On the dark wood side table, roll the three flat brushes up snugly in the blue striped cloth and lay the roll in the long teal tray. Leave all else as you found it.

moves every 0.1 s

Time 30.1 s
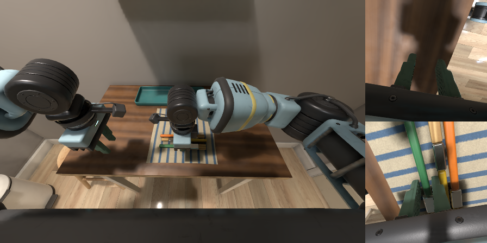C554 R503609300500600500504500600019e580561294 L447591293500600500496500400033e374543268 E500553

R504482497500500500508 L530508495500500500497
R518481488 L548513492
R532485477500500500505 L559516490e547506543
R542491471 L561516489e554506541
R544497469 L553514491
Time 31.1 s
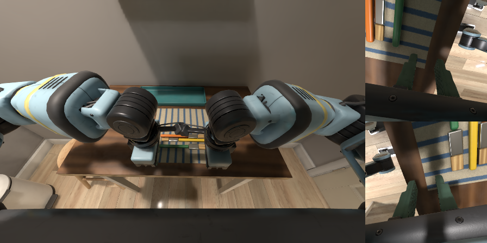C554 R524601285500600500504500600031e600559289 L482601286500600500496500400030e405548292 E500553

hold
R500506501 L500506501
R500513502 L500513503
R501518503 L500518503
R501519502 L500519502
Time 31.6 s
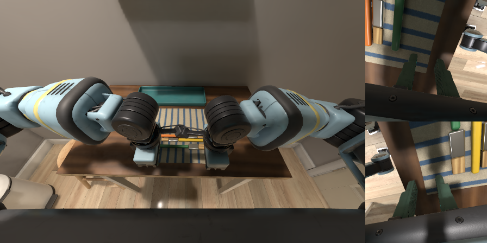C554 R524606285500600500504500600031e601561288 L482605287500600500496500400030e405551292 E500553

R500516501e503504498 L500516501
R500510500e502501499 L500511500
R500505500
hold
R500503500499500500500
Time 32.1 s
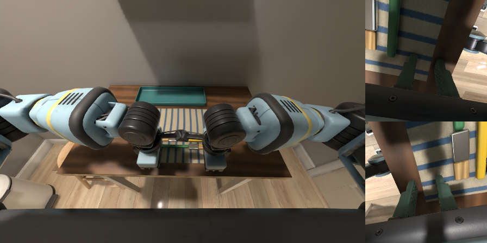C554 R524610286500600501504499600031e601563287 L482610287500600500496500400030e405554292 E500553

hold
L500501500
R500504499 L500503500
R500504500499500500497 L500504500
L500505500500500500500
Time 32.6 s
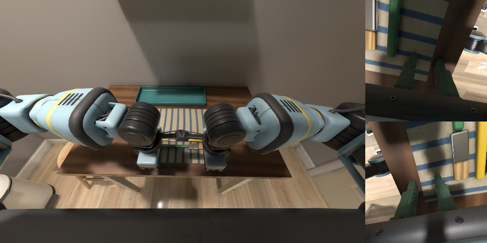C554 R524610286500600501504499600027e601563287 L482610288500600501496501400029e405554292 E500553

R500504499499500500493 L500506500500500500491
hold
R501505499499500500497
hold
R501504499499500500491 L499506499498500500490
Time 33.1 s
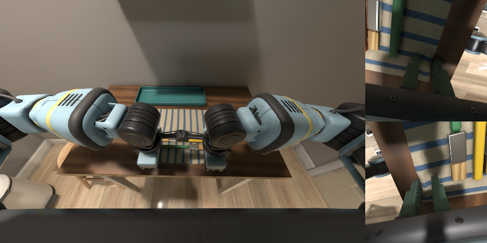C554 R524610286499600501504499600011e601563287 L482610288500600502497502400014e405554292 E500553

L499505499498500500490
R500505498499500499497 L499506498499500500497
hold
R500505499499500500506
hold
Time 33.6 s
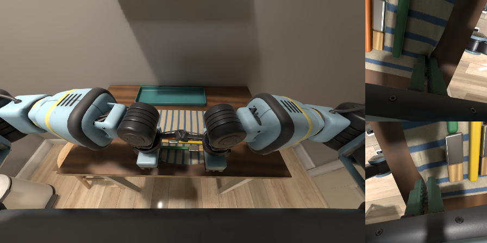C554 R524610286499600501504499600007e601563287 L482610288501600502497502400007e404554291 E500553

R501505500499500500495 L499506498498500501495
hold
hold
hold
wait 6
R501501501 L499502501
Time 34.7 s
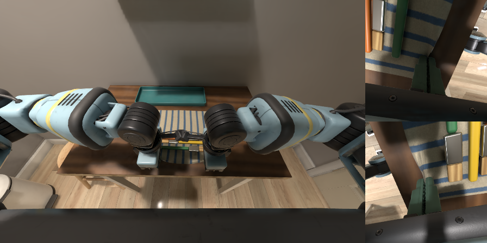C554 R524610286499600500504500600002e601563287 L482610288500600501497501400002e405554292 E500553

R501496503 L499497503
R500489507498500500500 L500490506498500500500
R500485510496500500500 L500484510496500500500
R500486516492500500500 L500485516492500500500
R501489522488500500500 L500489521488500500500
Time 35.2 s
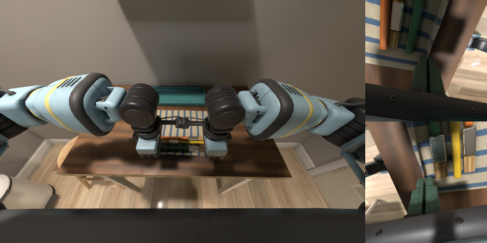C554 R524604290499600494504506600002e601560288 L482605292500600494497494400002e405551292 E500553

R501495525484500500500 L501495525484500500500
R501500525482500500500 L501500525481500501500e514502506
R501504523481500500500 L500503523481500501500
R501504521482500500500e483498507 L500504522483500500500
R500503520484500500500e483491508 L500503520485500500500
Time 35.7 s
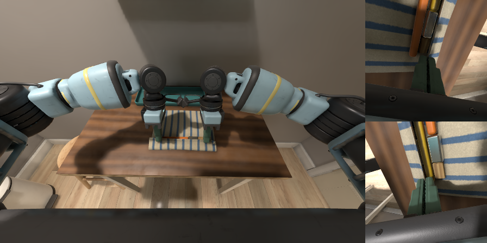C554 R525604304498591458503542591002e595560290 L483605306499591459497459409002e412553294 E500553

R501501519487501500500e485489507 L500501519487500500500
R501501515491501500500e488492505 L500501515490500501500
R501500510495500500512e490494504 L500500509494500501512
Re496495502 L500500504
R500500501499500500500 L500500501499500500500
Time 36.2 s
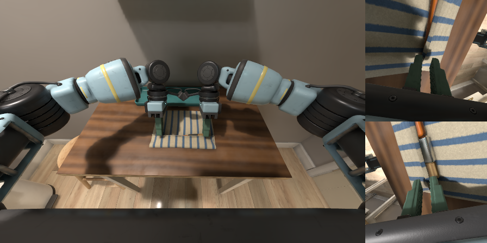C554 R525604310498585447503553585014e589556293 L483605311498585447497447415014e420555296 E500553

hold
R500500501501500500500 L500500501501500500500
R500501504505500499500 L500501504506500500500
R500501508510500499500 L500501508511500500500
R500502513517500500500 L500502513517500500500
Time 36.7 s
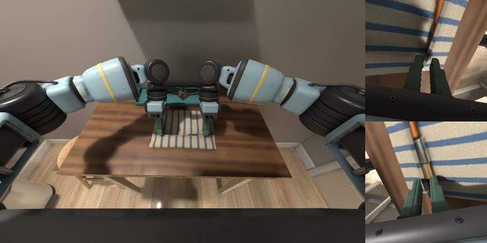C554 R525604312498590456504544590014e590555293 L483605314498590457497457410014e419554296 E500553

R501502517522500500500 L500502517521500499500
R501498520523500500500 L500498521523500499500
R501494525522500500512 L501494525522500500513e493486499
R501492534518500499500 L501492533518500500500e500486501
R501492543513500499509 L501491543513500500511e508490503
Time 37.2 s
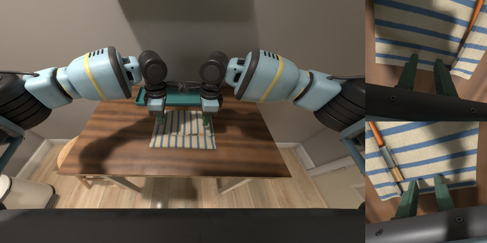C554 R526602327500600493504507600030e594550293 L483603329500600493496493400030e415548296 E500553

R501495551509499500500 L501495551509500500500e517494505
R501499551505500500500 L500499551505500500500e523497506
R501500532503500500500 L500500532
R500500511 L500500511501500500500
hold
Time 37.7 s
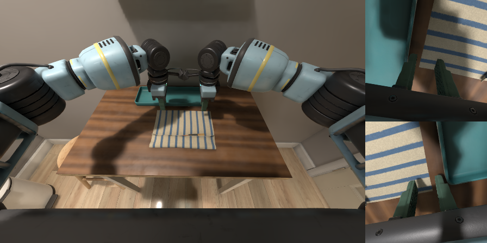C554 R527601344500600500504500600030e586548295 L484602345500600500496500400030e423546298 E500553

L500500499
hold
hold
R501507500 L501507500
R501513499 L502514499
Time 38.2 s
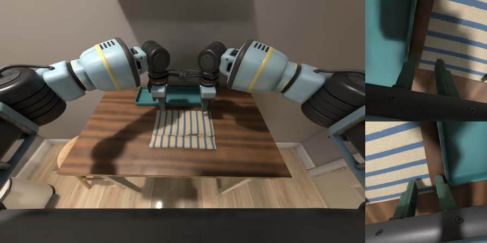C554 R527603344500600500504500600030e587548295 L484604345500600500497500400030e423547298 E500553

R502518499 L502519500
R501519500 L501519500
R501516500 L500516500
R500511500 L500511500
L500506500
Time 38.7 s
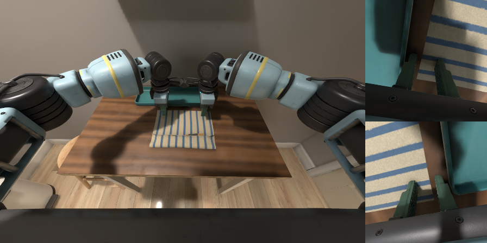C553 R527610344500600500504500600029e587553295 L485610346500600500497500400030e424551298 E500553

hold
R500507499499500499497 L500506500500500500497
hold
R500507501500500500491 L500506500500500500489
hold
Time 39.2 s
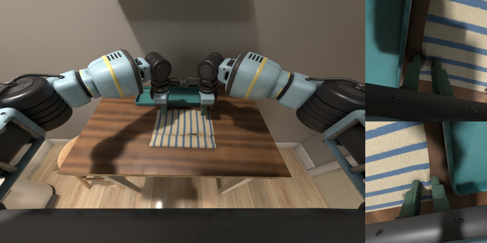C553 R527610344500600499504501600018e586553295 L485610345500600500496500400019e424551298 E500553

L499506502500500500497
hold
R501507501501500499491 L499506502500500500492
R501507501501500499491
R501507502500500500497 L499506501501500501497
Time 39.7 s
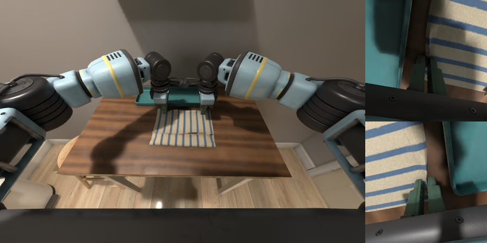C553 R527610344500600500503500600008e587553295 L485610346501600500496500400007e424552298 E500553

hold
R501507501500501500505 L499506501500500500505
Re501497500
R501507500500500499495 L499506500499500500495
hold
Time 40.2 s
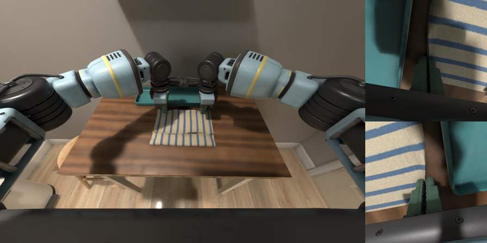C553 R527610344499600500504500600002e587551295 L485610346501600500496500400002e423552298 E500553

hold
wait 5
R501500499 L499499499
R501492496 L499492496
R500479489 L499479489
R499470480 L500470480e487482498
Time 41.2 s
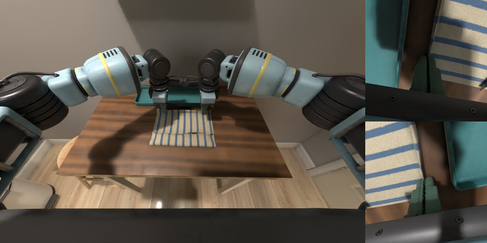C554 R527605341500600500504500600002e589549294 L484606343501600500496500400002e421549297 E500553

R499468471 L500467471
R499469463 L499469463
R499473455 L499474455500500500500
R498478450e518488493 L499479450
R498484448 L499483448
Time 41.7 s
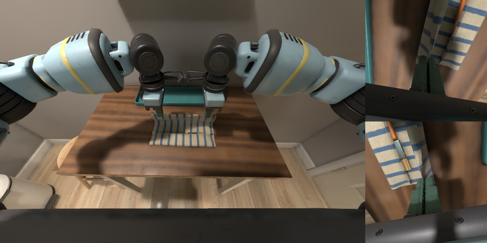C554 R526591323500600501504499600002e598542291 L484592324501600501496501400002e411542294 E500553

R498488448 L500489448e486492494
R499496448 L500497448e488496495
R499503451499500501500 L499503451e491499496
R498512458498500501500 L500512458
R498520466 L500520467498500500500
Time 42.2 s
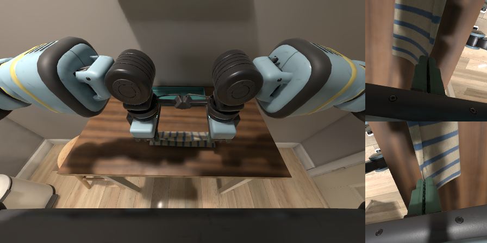C554 R525590294500600500504500600002e602542289 L483591296500600501496501400002e405541292 E500553

R499528475497500500500 L500528476497500500500
R499531483497500500500 L500532483497500500500
R500531490497500500500 L500531490497500500500
R500527494 L500526494
R500518497 L500518497
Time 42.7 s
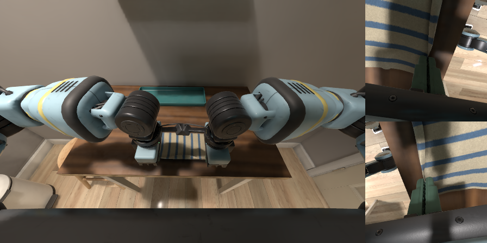C554 R525605285500600496504504600002e602552289 L482606287500600496496496400002e405550292 E500553

R500509499500500500512 L500509499500500500512
L500503500
R500501500
hold
R500500499499500500500
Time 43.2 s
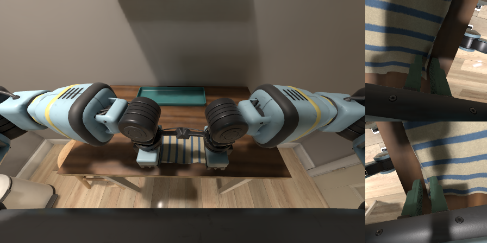C554 R525608285500600496504504600014e602553289 L482608287500600496496496400014e405552292 E500553

R500500497498500500500 L500500497498500500500
R500499494497500500500e499496501 L500499494497500500500
R500493493497500500503e500494501 L500494493497500500503e499495501
R501487496498500500521 L498487496497500500521
R507484512500500500500 L493484513500500500500
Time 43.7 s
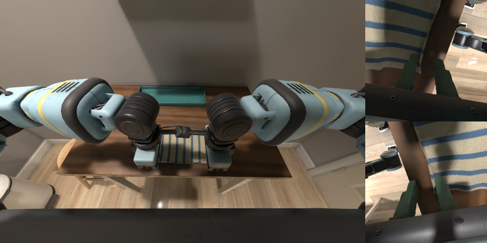C554 R525604283500600492504508600035e602551289 L482604285500600492496492400034e405550292 E500553

R513485530504500500509 L488485531504500500510
R516490541506500500500 L486490540506500500500
R517495540506500500500 L486494539506500500500
R511498525 L490498525504500500500
R504499509
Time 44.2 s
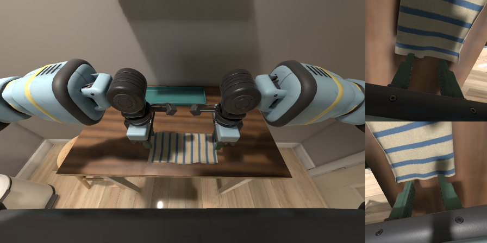C554 R533599299500600499504501600038e608548285 L476600302500600500496500400038e399547289 E500553

R500500501
hold
hold
hold
R499506500 L501505502
R498513501 L501511505
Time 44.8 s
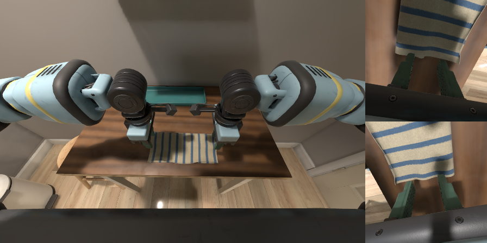C554 R532600300500600500504500600038e608548286 L476601302500600500496500400038e399547289 E500553

R498517501 L500517505
R499518501501500500500e498506501 L500518504e501506499
R499516500 L500516502
R500513500 L500513501
R500508500 L500508500
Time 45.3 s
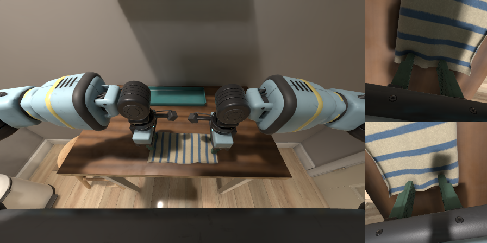C554 R532609300500600500504500600038e608552286 L476610304500600500496500400038e400551289 E500553

R500503500500500500490 L500503500500500500487
R500503501500500500490 L500503500
R500502501499500500490 L500502500499500500490
R500502501499500500490 L500502501499500500490
R500502501499500500490 L500502501500500500490
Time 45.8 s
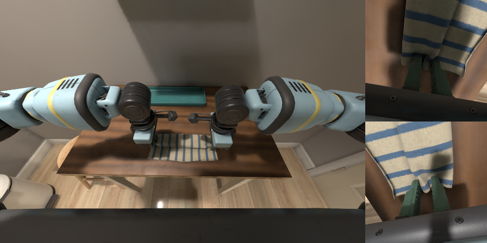C554 R532610301500600501504499600018e608553286 L476610304501600500496500400015e400551289 E500553

R500502502499500500491 L499502501500500500493
R500502502499500499495 L499503501499500500494
L499503501
R501502501500500500500
hold
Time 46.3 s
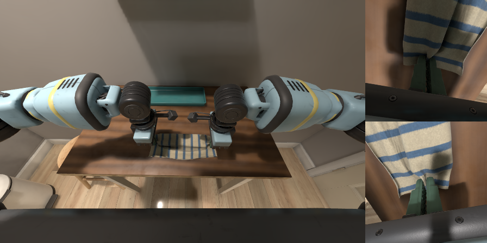C554 R532610302500600500504500600004e607553286 L476610305501600500496500400004e400551290 E500553

L499502501
R501498501 L499498502
R501492503 L499492503
R500485504 L500485504
R500482504 L500482504
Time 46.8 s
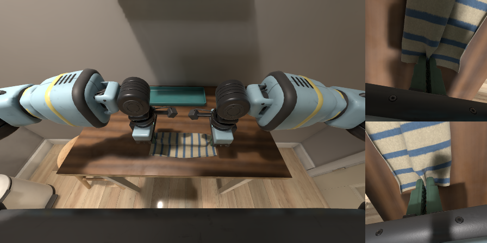C554 R532606302500600500504500600004e607551286 L476607306501600500496500400004e400550289 E500553

R500488502 L500488503
L500496501
hold
R500500500
R500499501 L500499500
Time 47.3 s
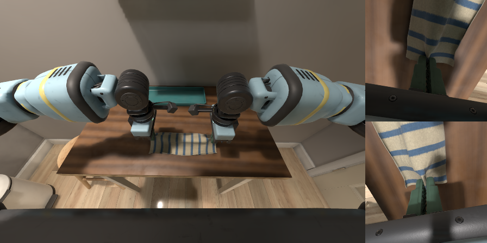C554 R532603303500600500504500600004e607549286 L476604306501600500496500400004e400548290 E500553

R500494504 L500494503
R500487509 L500487508
R501479516 L500479516
R501473524 L499473524501500501500
R499471533501500500500e490481505 L498471533e509482505
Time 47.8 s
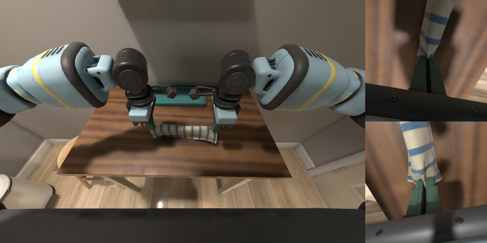C554 R532593311500600500504500600004e606545287 L476594315500600501496501400004e402544291 E500553

R497473541502500499500 L497473540502500500500e511483505
R493481549505500499500 L492481547505499500500e507490503
R489490554507499500500 L488490551507499500500e507494503
R486497556508499500500 L485497554508500500500e507496503
R486500557509500500500 L485500556509500500500
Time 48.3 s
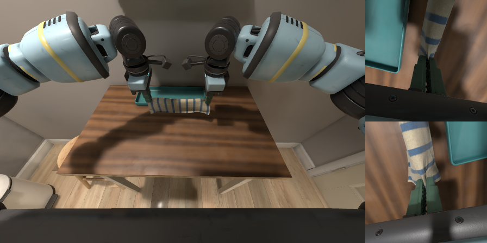C554 R528585336500600508503492600004e594539292 L472586339500600509497509400004e407539293 E500553

R486501558510500499500 L484501556509500500500
R486502557510499499500 L485501555509500500500
R487503554509499500500 L486502551509499500500
R488504548508500500500 L487504546508499500500
R490505541507500500500 L489505539507500501500
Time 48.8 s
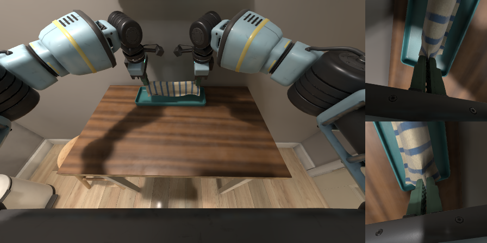C554 R520587368500597524502476597004e574540297 L464587369501597524498524403004e414540296 E500553

R492506533506500499500 L491506532506500501500e514501504
R495505523504500499500 L494506522
R497503513503500500500 L497503512502500500500
R499502506 L499502505502500500500
hold
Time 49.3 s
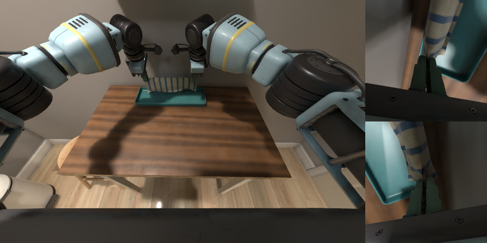C554 R518589376501596529503471596004e562542298 L463589378501596529498529404004e419541297 E500553

hold
hold
hold
hold
hold
